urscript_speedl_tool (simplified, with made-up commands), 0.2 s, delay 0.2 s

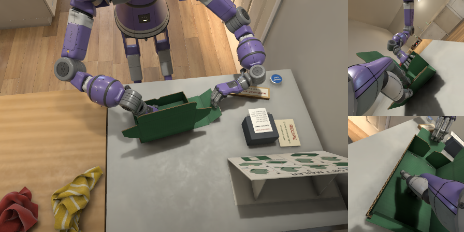R -133 1016 494, -31 95 -7, 93 31 17, 0, tips 65 96 79, 23 81 105, 5 84 111, -13 79 106. L 176 977 569, -44 82 -37, 85 51 14, 0, tips 18 -35 123, 24 -50 125, 4 -47 123, -12 -47 122. Base. Camera 1030, -1 89 46, 100 1 0

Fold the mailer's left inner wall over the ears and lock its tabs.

right: speedl(in_tool([0.000, 0.000, 0.000, 0.00, 0.00, 0.00]), a=5)
right: rq_move(255)
right: set_thumb([0.000, 0.000, 0.000])
right: set_index([0.000, 0.000, 0.000])
right: set_middle([0.000, 0.000, 0.000])
right: set_ring([0.000, 0.000, 0.000])
left: speedl(in_tool([-0.020, -0.117, -0.041, -0.66, 0.00, 0.02]), a=5)
left: rq_move(255)
left: set_thumb([0.000, 0.000, 0.000])
left: set_index([0.000, 0.000, 0.000])
left: set_middle([0.000, 0.000, 0.000])
left: set_ring([0.000, 0.000, 0.000])
set_base([0.000, 0.000, 0.00])
